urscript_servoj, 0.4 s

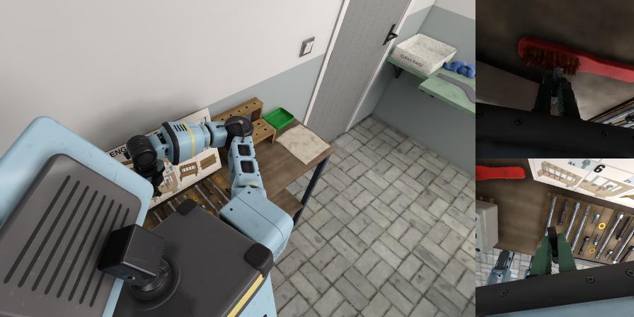R joints 105 48 -80 121 93 -98 54, 400 -200 195, 0 0 -100, 31 -95 0, 10. L joints 96 12 -93 74 98 -88 68, 458 22 52, -32 -5 -95, 11 -99 1, 10. Torso joints 474. Base. Camera -121 34 1002, 39 -52 -76, -75 -66 7
servoj([1.8275, 0.8440, -1.3892, 2.1091, 1.6236, -1.7108, 0.9505]) # right
rq_move(231) # right
servoj([1.6710, 0.2060, -1.6162, 1.2974, 1.7136, -1.5409, 1.1947]) # left
rq_move(231) # left
set_torso([0.474])
set_base([0.000, 0.000, 0.0000])

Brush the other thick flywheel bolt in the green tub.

servoj([1.8285, 0.8451, -1.3878, 2.1087, 1.6248, -1.7111, 0.9490]) # right
rq_move(255) # right
servoj([1.6643, 0.2781, -1.6103, 1.3659, 1.7053, -1.5407, 1.1907]) # left
rq_move(255) # left
